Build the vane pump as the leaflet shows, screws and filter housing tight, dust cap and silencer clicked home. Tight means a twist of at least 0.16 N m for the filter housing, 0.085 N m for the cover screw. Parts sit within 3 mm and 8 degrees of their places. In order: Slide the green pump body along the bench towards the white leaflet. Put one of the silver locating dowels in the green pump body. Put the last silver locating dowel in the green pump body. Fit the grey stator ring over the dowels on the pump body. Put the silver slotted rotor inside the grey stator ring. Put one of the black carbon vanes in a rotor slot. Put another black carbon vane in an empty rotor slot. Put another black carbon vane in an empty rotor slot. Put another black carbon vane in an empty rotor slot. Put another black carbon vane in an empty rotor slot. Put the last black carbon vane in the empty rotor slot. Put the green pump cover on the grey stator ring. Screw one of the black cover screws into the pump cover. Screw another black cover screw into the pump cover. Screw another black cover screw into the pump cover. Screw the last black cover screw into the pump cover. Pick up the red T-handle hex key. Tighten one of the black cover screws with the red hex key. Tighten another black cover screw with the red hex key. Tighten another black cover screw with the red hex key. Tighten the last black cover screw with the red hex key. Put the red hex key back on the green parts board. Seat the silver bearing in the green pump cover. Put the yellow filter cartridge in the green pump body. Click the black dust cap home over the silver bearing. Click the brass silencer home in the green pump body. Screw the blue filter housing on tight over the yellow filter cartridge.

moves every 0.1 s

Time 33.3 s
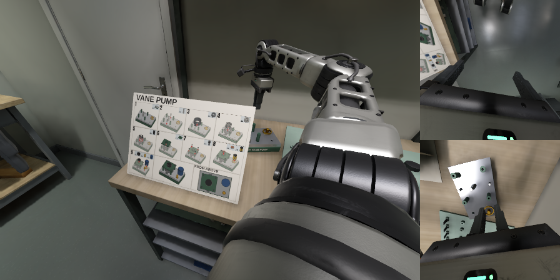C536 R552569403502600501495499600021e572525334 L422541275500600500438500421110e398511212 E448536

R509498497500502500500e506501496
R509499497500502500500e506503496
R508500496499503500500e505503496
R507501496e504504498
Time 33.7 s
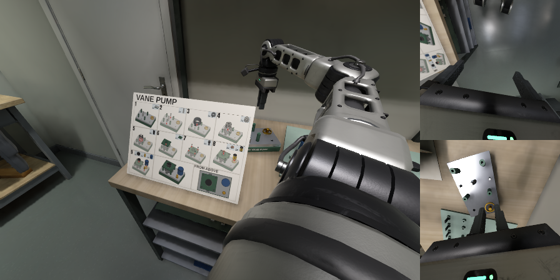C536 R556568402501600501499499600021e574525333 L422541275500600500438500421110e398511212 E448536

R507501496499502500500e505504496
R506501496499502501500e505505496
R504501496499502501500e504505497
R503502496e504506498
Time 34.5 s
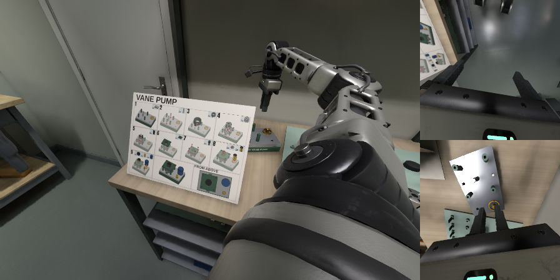C536 R558570399499600499502502600021e577530331 L422541275500600500438500421110e398511212 E448536

R497501498e500504501
R496500498499500500500e500504501
R495500499e499504502
R494500499e499503502
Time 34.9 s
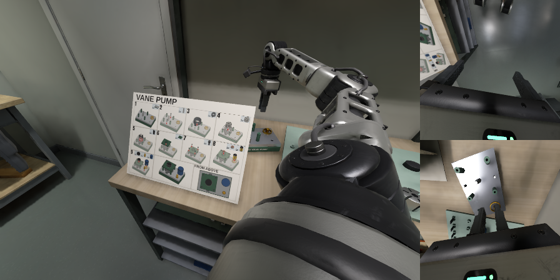C536 R556570398499600498502502600021e576531332 L422541275500600500438500421110e398511212 E448536

R495499499e499503502
R495498500e498503502
R494497500500499500500e497502502
R495497500e498502502
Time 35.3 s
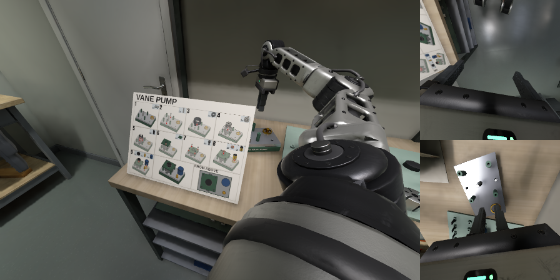C536 R554569398499600498502502600021e575532333 L422541275500600500438500421110e398511212 E448536

R495497500501499500500e498501501
R495496501
R496496501
R496496500
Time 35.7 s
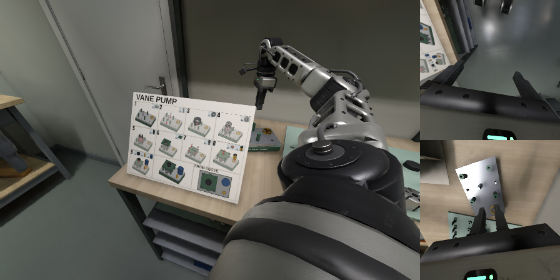C536 R552567398499600499501501600021e574533333 L422541275500600500438500421110e398511212 E448536

R497497500
R497497500501499499500
R497497501
R498497501
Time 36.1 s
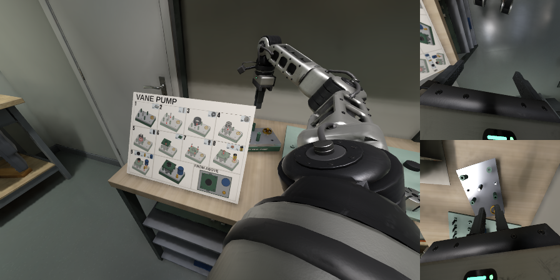C536 R550566398500600500500500600021e574533334 L422541275500600500438500421110e398511212 E448536

R498498500
hold
R500499500
hold
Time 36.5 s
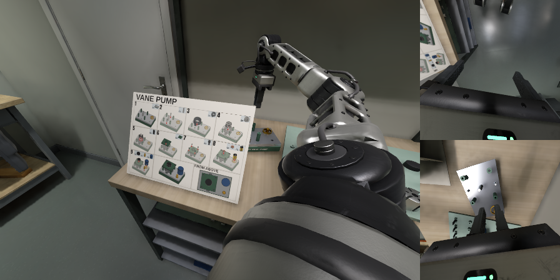C536 R550565398500600500500500600021e573534334 L422541275500600500438500421110e398511212 E448536

hold
hold
R499508505501519500500
R499516510501539500540
R499521513500549500540
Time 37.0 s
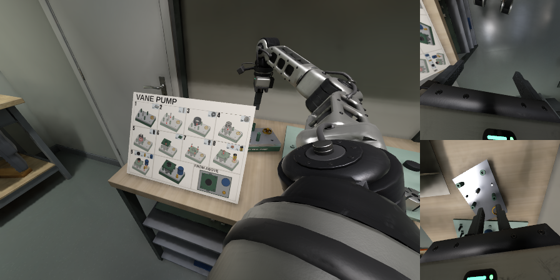C536 R550568400500600500527500596042e572534335 L422541275500600500438500421110e398511212 E448536

R499521514500550500540
R499521514500551500535
R499521513500551500500
R499520513501549500500
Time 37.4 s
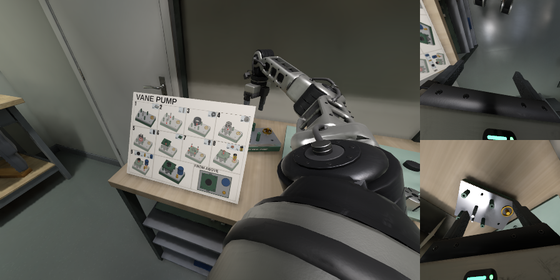C536 R550578406500600500585500552096e567538338 L422541275500600500438500421110e398511212 E448536

R499518512501544500500
R499511507501527500500
R499504503500510500500
hold
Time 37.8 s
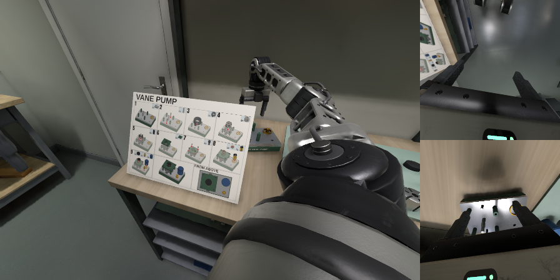C536 R549583409500600500599500513096e563540339 L422541275500600500438500421110e398511212 E448536

hold
hold
hold
B504500498
B516500494
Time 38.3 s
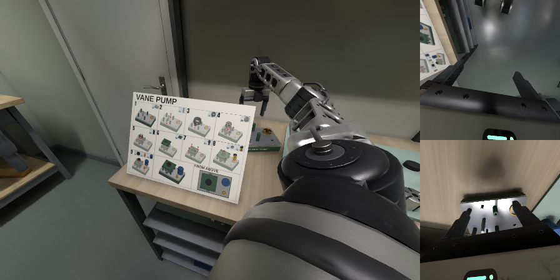C536 R549583409500600500599500513096e563540340 L422541275500600500438500421110e397511212 E448536

B529500489
B535500487
R499501501 B529500490
B514500494
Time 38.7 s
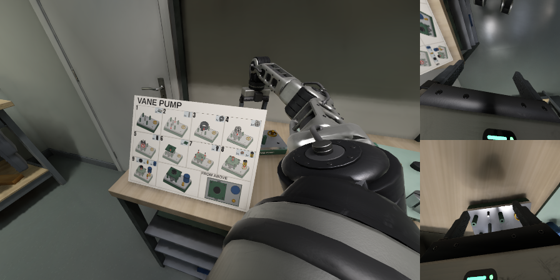C537 R549583409500600500599500513096e564540339 L422541275500600500438500421110e398511212 E448536

B502500490
B497500477
R502500500 B498500462
R501501501 L500501502 B500499448
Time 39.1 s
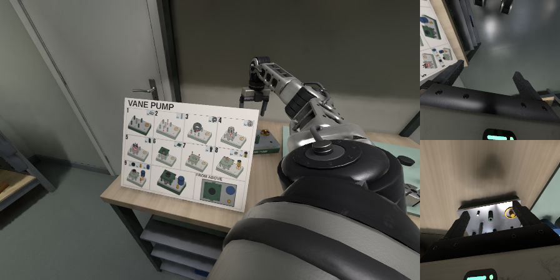C536 R549583409500600500599500513096e563540340 L422541275500600500438500421110e398511212 E448536

R501500500 B501500438
R502500499 L501500501 B500500431
B500500427
B500500427
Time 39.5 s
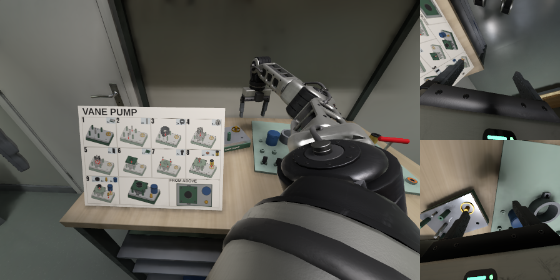C536 R550583409500600500599500513096e564540339 L422541276500600500438500421110e398511213 E448536

B500500431
B500500440
B500500450
R499500500 B500500463
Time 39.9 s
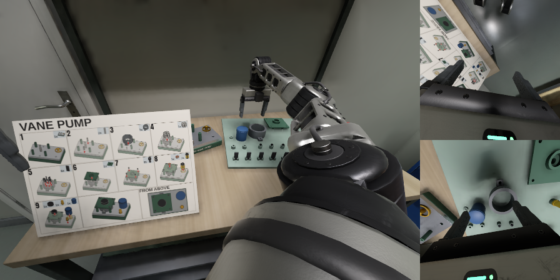C536 R550583409500600500599500513096e564540339 L422541276500600500438500421110e398511213 E448536

R498500500 L499500499 B500500478
hold
R497499500
hold
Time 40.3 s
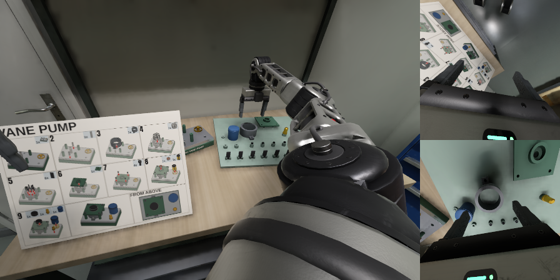C536 R549582409500600500599500513096e564540339 L422541275500600500438500421110e398511212 E448536

R500500501
hold
hold
hold
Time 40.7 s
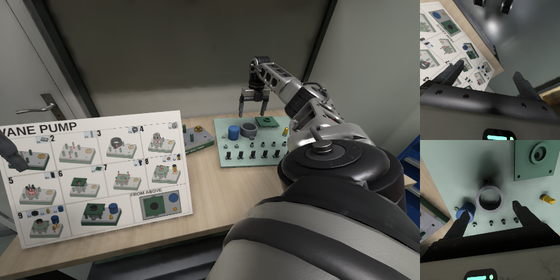C536 R549582409500600500599500513096e563540340 L422541275500600500438500421110e398511212 E448536

R500513500
R500526499
R500534499500501500500
R500534499
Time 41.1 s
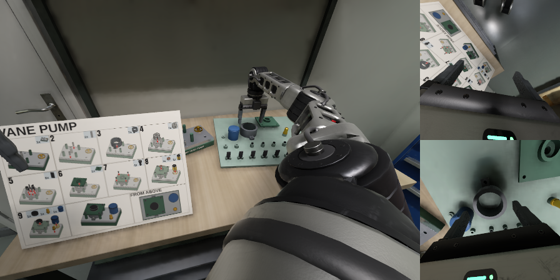C536 R549593409500600500599500512096e564542339 L422541275500600500438500421110e398511212 E448536

R500531499500501500500
R500526500
R500515500
R500505500
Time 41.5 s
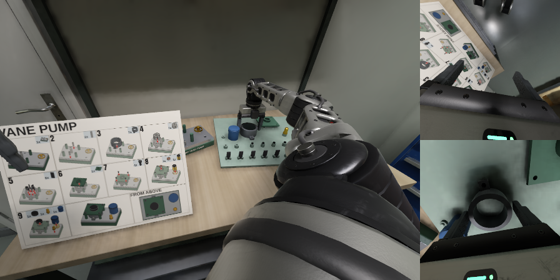C536 R549602409500600500599500512096e564545338 L422541275500600500438500421110e398511212 E448536

hold
R500500500500500500460
R500500500500500500460
R500500500500500500460
R500500500500500500490
R500500500500500500490
R500500500500500500490
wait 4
R499500501
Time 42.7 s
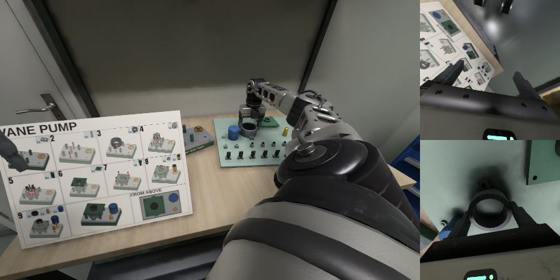C536 R549602409500600500599500512084e564545338 L422541275500600500438500421110e398511212 E448536

hold
hold
hold
R499493500
R499484500
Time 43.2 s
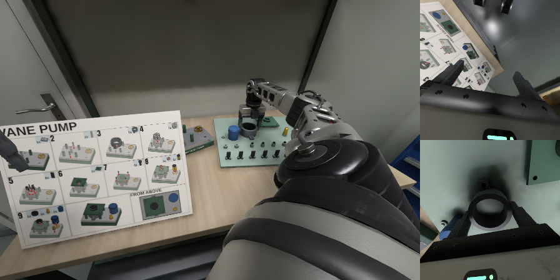C536 R549602409500600500599500512084e564545338 L422541275500600500438500421110e398511212 E448536

R500468500500498500500
R497454499500496500500
R483449495500494500500
R466454490500493500500
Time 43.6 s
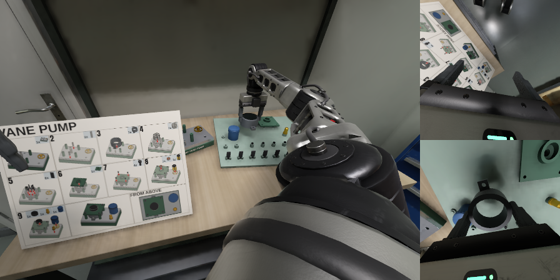C536 R546586408500600500599500517084e563541339 L422541275500600500438500421110e398511212 E448536

R450469485500492500500
R441484482500492501500
R437492481500492501500
R437493481500492500500
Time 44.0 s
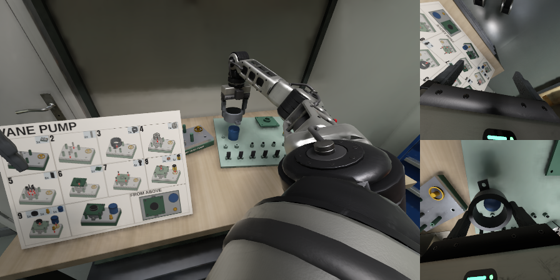C536 R523578402500600500596500528084e558543341 L422541275500600500438500421110e398511212 E448536

R437492481500492500500
R436492481500492501500
R437492481500492501500e465499507
R437492480500492500500e465490506
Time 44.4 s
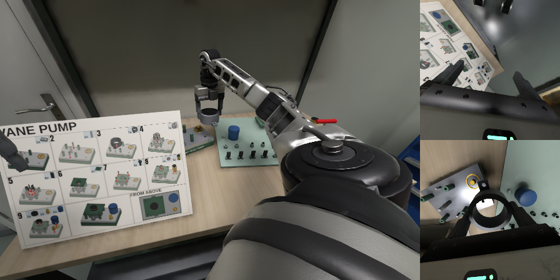C536 R496575394500600500592500539084e543545345 L422541275500600500438500421110e398511212 E448536

R437492481500493500500e462488504
R439494481500493501500e460491502
R450500485500493501500e465498499
R464505489500495500500
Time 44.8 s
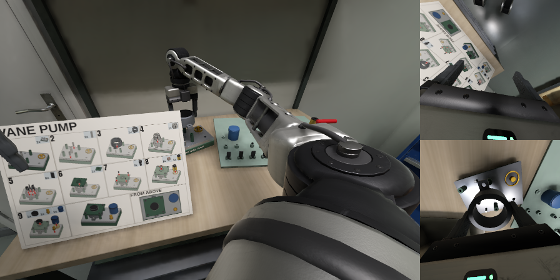C536 R472574387500600500587500549084e527541346 L422541275500600500438500421110e398511212 E448536

R482505494
R494501498501499500500
hold
hold
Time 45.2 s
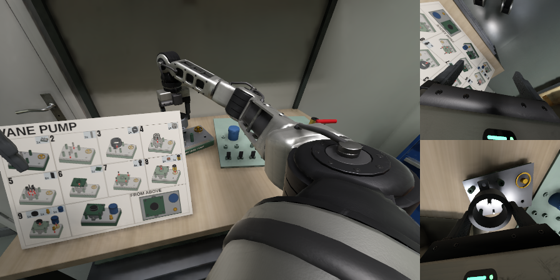C536 R467576385500600501586499551084e523542346 L422541275500600500438500421110e398511212 E448536

hold
hold
hold
R501497499
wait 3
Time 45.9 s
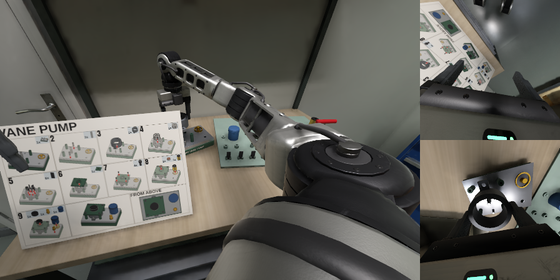C536 R467576385500600500586500551084e524542346 L422541275500600500438500421110e398511212 E448536

R500509499
R501521499500501500500
R501526499
R501522500
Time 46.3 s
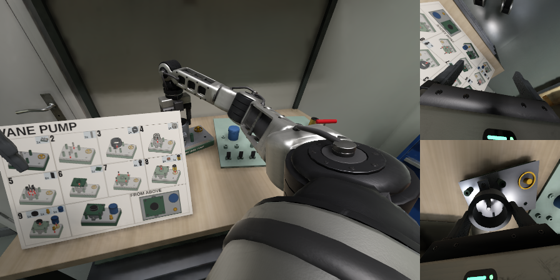C536 R467584385500600500587500550084e525546345 L422541275500600500438500421110e398511212 E448536

R500514499
R500507499
R500501500
hold
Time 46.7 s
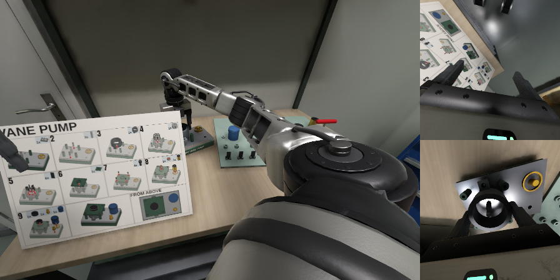C536 R467589385500600500587500550084e526548345 L422541275500600500438500421110e398511212 E448536

hold
R500498499
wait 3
R500502500
R500507500
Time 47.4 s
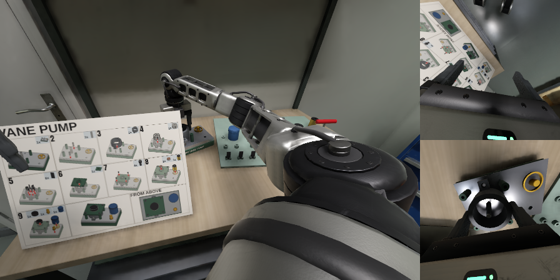C536 R467590385500600500587500550084e526548345 L422541275500600500438500421110e398511212 E448536

R500510499
R500508499
R500503500
R501501500500501501514
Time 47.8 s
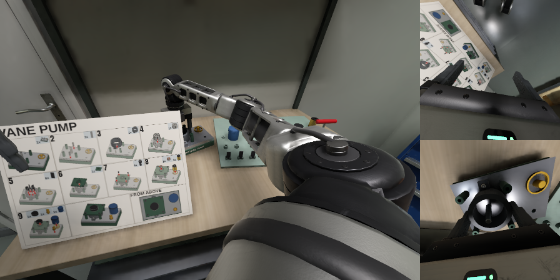C536 R467594385500600500587500550089e526549345 L422541275500600500438500421110e398511212 E448536

hold
hold
hold
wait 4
R499501500
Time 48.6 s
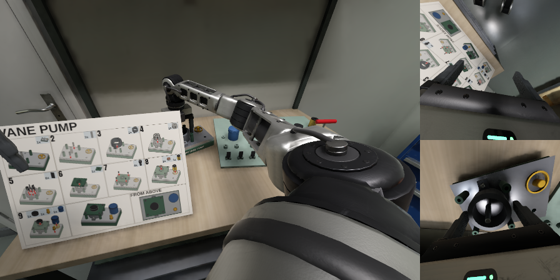C536 R467594385499600500587500549098e527550345 L422541275500600500438500421110e398511212 E448536

hold
hold
hold
R500488500
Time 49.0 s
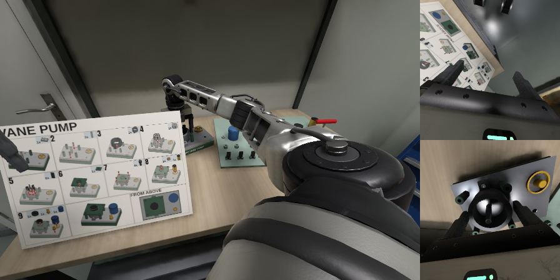C536 R467594385500600500587500549098e527550345 L422541275500600500438500421110e398511212 E448536

R503477500500499500500
R519476498500496500500
R538484496500493500500
R555494494500491499500
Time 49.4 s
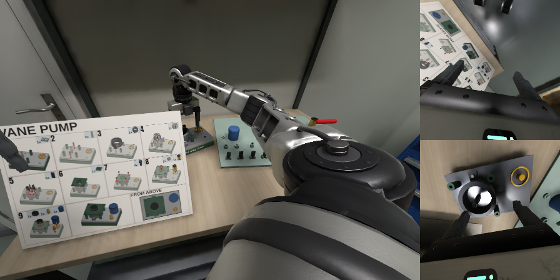C536 R478585384499600501583500555098e534547346 L422541275500600500438500421110e398511212 E448536

R563500493499490500480
R566504492499489500500
R567505492499489500500
R567505491500489500500
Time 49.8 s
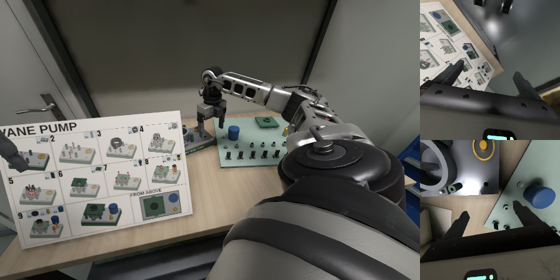C536 R506587380500600500573500568098e561542340 L422541275500600500438500421110e398511212 E448536

R567504491500489500500
R567503492499489499500
R567504492499489499500e539464466
R566504492500489500500e534468464
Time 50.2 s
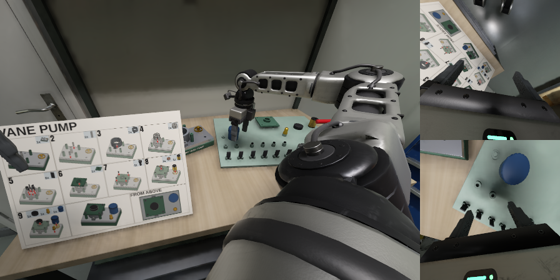C536 R534589376500600500561500579078e582527327 L422541275500600500438500421110e398511212 E448536

R566504492500489500500e528472464
R566504492499489500500e523478466
R567504492499490500500
R567504493500490500500
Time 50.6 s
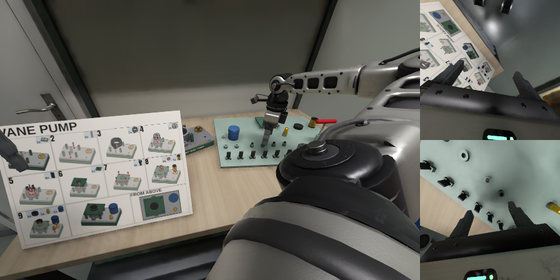C536 R562591373500600500549500587078e592517312 L422541275500600500438500421110e398511212 E448536

R567504492500489500500
R566504492500488500500
R565504492500489499500e511503479
R556503493500491499500
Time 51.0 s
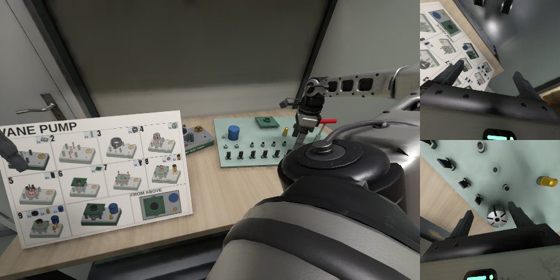C536 R590592370500600500534500594078e597515302 L422541275500600500438500421110e398511212 E448536

R543503495500493500500
R524501497500496500500
hold
R500500500
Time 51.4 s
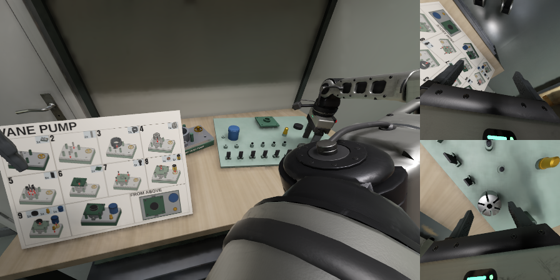C536 R599593368499600500529500596078e599516299 L422541275500600500438500421110e398511212 E448536

hold
hold
R499512500
R499522499
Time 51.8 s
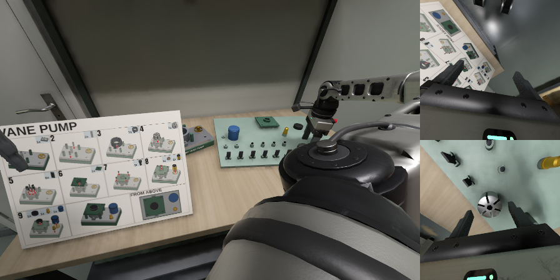C536 R598596368500600500530500596078e599517300 L422541275500600500438500421110e398511212 E448536

R500517500
R500506500
hold
hold
